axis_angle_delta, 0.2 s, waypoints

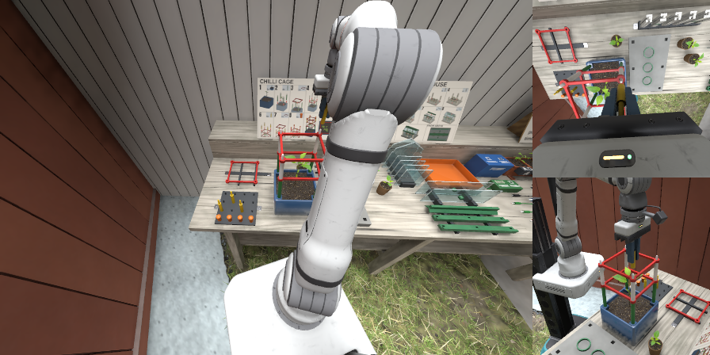R 497 -255 417, -1 1 -100, -32 -95 -1, 14. Base. Head -18 48. Camera -1 126 735, 64 -21 -74, -31 -95 0

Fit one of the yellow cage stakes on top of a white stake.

position: -0.1 0.1 -0.7; gripper: 0.0
base: 0.0 0.0 0.0
head: 1.0 0.2
